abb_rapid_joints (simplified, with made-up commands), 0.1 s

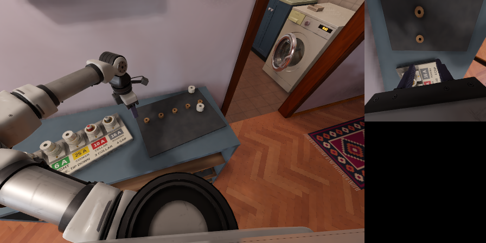R joints -77 105 95 108 78 82 25, 676 190 936, -1 1 -100, -82 -58 0, 52. Torso joints 640. Base. Camera 244 -4 1422, 60 -4 -80, -6 -100 0
MoveAbsJ [-77.3,104.9,95.0,108.4,77.5,81.7,25.1], v10, fine, tool0;
g_MoveTo 51.8;
Set_torso [639.5];
Set_base [0.0,0.0,0.0];

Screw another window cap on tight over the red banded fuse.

MoveAbsJ [-70.8,106.3,95.8,109.4,76.5,79.9,3.6], v400, fine, tool0;
